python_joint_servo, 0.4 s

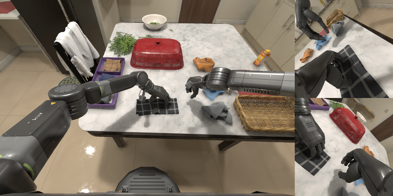R joints 93 52 -117 104 50 -43 63, 506 -229 106, -4 -1 -100, 98 20 -4, 26, tips 15 27 124, 21 67 125, 4 68 125, -13 68 122, -28 70 110. L joints 67 8 -91 54 107 -47 -59, 502 -69 15, 0 -3 -100, 0 100 -3, 60, tips 15 -8 124, 21 -82 125, 4 -83 125, -13 -83 122, -28 -86 109. Torso joints 319. Base. Head 0 52. Camera 78 -2 642, 60 0 -80, 0 -100 0
right.servo_j([1.619, 0.899, -2.037, 1.817, 0.869, -0.756, 1.101])
right.gripper.move(0.026)
right.move_thumb(0.015, 0.027, 0.124)
right.move_index(0.021, 0.067, 0.125)
right.move_middle(0.004, 0.068, 0.125)
right.move_ring(-0.013, 0.068, 0.122)
right.move_little(-0.028, 0.070, 0.110)
left.servo_j([1.172, 0.135, -1.595, 0.946, 1.860, -0.813, -1.025])
left.gripper.move(0.060)
left.move_thumb(0.015, -0.008, 0.124)
left.move_index(0.021, -0.082, 0.125)
left.move_middle(0.004, -0.083, 0.125)
left.move_ring(-0.013, -0.083, 0.122)
left.move_little(-0.028, -0.086, 0.109)
torso.move(0.319)
base.move(0.000, 0.000, 0.000)
head.move(0.001, 0.906)

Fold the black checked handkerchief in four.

right.servo_j([1.619, 0.899, -2.037, 1.817, 0.870, -0.756, 1.100])
right.gripper.move(0.025)
right.move_middle(0.004, 0.067, 0.125)
right.move_ring(-0.013, 0.067, 0.121)
left.servo_j([1.161, 0.141, -1.589, 0.940, 1.865, -0.814, -1.043])
left.gripper.move(0.067)
left.move_thumb(0.016, -0.003, 0.124)
left.move_index(0.021, -0.085, 0.125)
left.move_middle(0.004, -0.085, 0.125)
left.move_ring(-0.013, -0.085, 0.122)
left.move_little(-0.028, -0.088, 0.109)
head.move(-0.001, 0.904)
